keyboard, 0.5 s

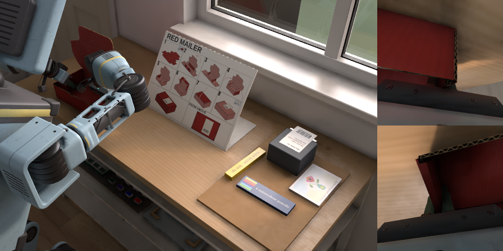R -320 994 1309, 5 100 4, -78 1 63, 9. L -490 985 1449, 35 83 43, -78 -1 63, 9. Base. Camera 1009, 0 64 77, 100 0 0

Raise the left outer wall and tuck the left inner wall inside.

R> x1 L> f3 w1 x2
